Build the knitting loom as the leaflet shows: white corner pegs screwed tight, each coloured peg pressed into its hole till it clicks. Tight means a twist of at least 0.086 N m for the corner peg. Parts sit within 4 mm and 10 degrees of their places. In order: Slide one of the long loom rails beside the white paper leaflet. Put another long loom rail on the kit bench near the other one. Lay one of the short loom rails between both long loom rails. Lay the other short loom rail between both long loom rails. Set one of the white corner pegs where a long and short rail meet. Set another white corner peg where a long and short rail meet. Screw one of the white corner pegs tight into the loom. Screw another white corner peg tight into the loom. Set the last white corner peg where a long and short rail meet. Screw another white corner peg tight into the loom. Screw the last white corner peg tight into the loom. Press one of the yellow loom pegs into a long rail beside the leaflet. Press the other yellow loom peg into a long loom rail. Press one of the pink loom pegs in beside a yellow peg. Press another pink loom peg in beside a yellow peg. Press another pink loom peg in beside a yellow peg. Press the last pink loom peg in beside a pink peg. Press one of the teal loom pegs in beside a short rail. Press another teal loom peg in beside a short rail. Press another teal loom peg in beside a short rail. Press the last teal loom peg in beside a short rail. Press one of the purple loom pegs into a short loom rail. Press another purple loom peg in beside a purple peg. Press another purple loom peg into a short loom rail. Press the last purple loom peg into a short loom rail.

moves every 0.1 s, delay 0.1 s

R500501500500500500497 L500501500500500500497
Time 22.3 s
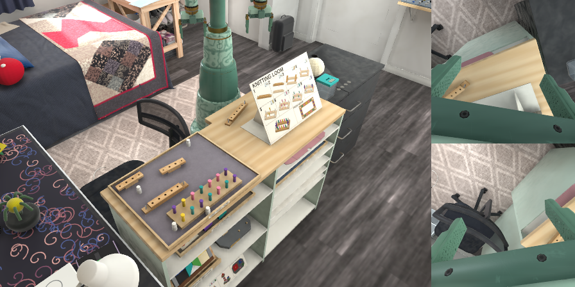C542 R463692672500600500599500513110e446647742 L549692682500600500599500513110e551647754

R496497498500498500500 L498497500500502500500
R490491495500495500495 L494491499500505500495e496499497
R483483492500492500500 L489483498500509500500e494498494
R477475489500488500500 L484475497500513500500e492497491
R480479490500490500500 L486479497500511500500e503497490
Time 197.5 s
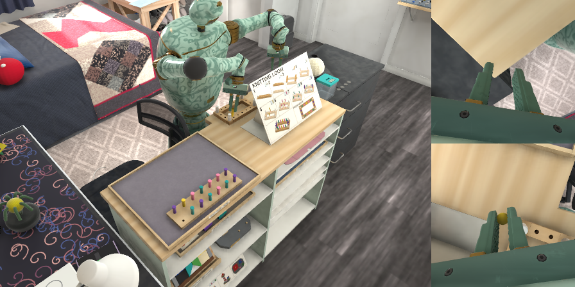C542 R511738571486589457405500531014e471666541 L575741669500600500401500516028e573697741

R524502548502505500500
R521510541501505500500e532503533
R517519533e527512525
R510522520501502499500
R504520508
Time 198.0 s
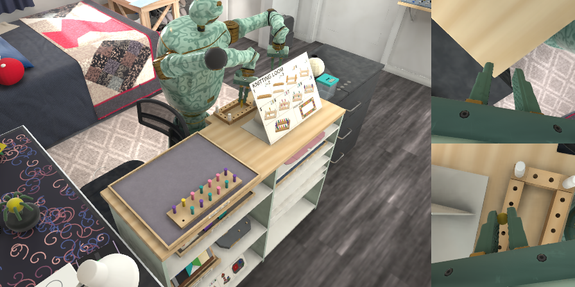C542 R523744592483590459408500538013e493668561 L575741669500600500401500516028e573697741

R501513502
hold
hold
R499503500
R498504499
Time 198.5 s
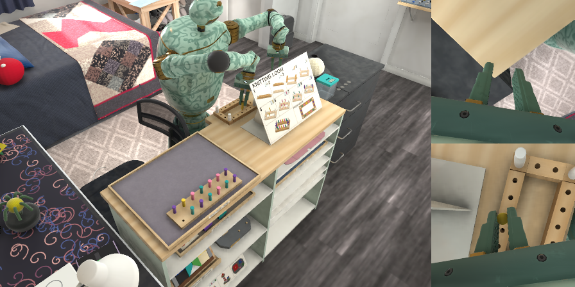C542 R524747592483590460408500539014e494670561 L575741669500600500401500516028e573697741

R498505499
R499506500
R500508500
R500511500
R499514500
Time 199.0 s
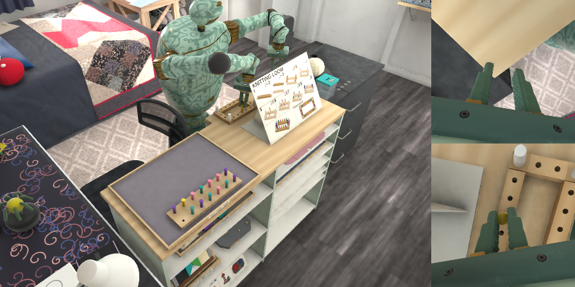C542 R523750592483590459408500539013e494672560 L575741669500600500401500516028e573697741

R499519500
R499520499
R498517498
R498508498
R498503499
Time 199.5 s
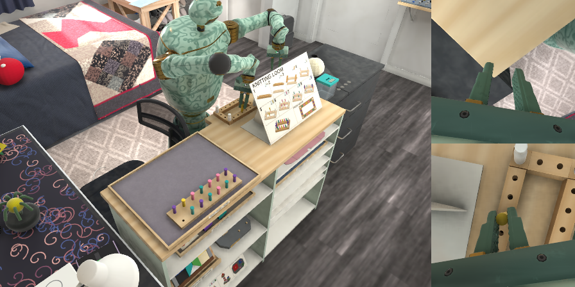C542 R523752592483590459408500538014e495673561 L575741669500600500401500516028e573697741

R498502499
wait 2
R499502500
hold
R500501500
R500499499
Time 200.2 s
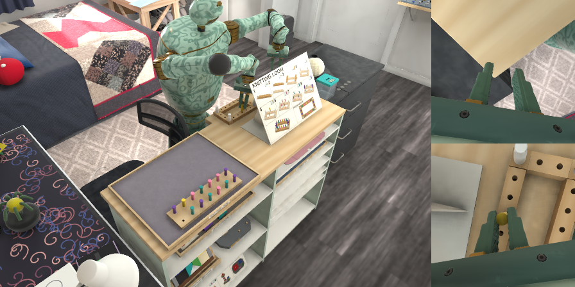C542 R523752592483590460408500539014e495673560 L575741669500600500401500516028e573697741

R501498499
hold
hold
hold
R500502501
R500504501
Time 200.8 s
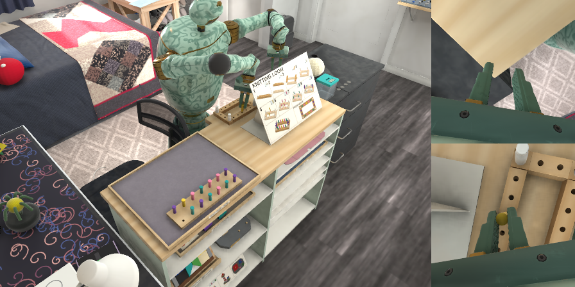C542 R524751592483590460408500539014e495673560 L575741669500600500401500516028e573697741

R500506501
R499509500
R498513500
R497517500
R497515500
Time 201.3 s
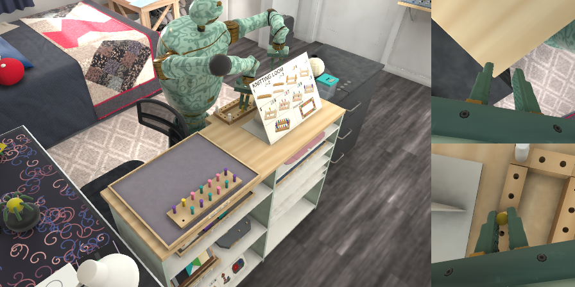C542 R524754592483590459408501538014e496675561 L575741669500600500401500516028e573697741

R498510499
R498505499
R499500500
R499499500
hold
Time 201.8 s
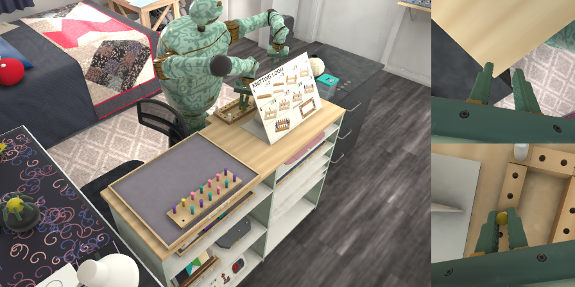C542 R524755592483590460408500539013e496675561 L575741669500600500401500516028e573697741

hold
hold
R499502500
R499504500500500500513
hold
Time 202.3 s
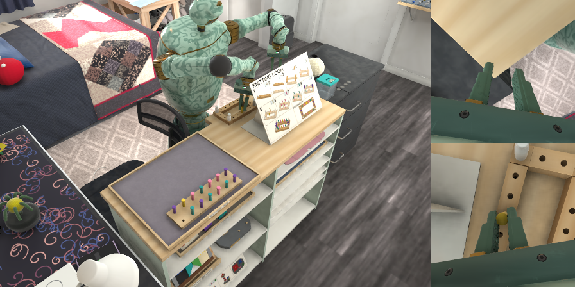C542 R523755592483590460408500539013e496675560 L575741669500600500401500516028e573697741

R500503500
hold
R500500500
R499491500
R499482499e493485498
R495475491500499500500e487483490
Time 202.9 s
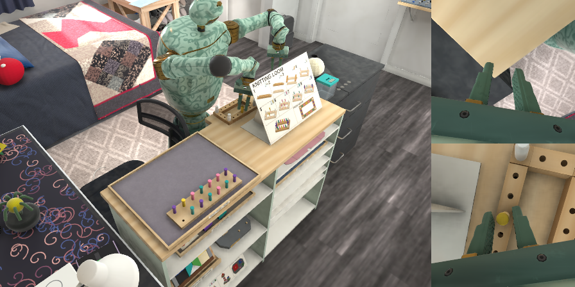C542 R523754592483590460408500539026e495674560 L575741669500600500401500516028e573697741

R490474481501497500500e478481482
R484484468503495499500e469491468
R480496458504494499500
R477502453503493499500
R477502452503493499500
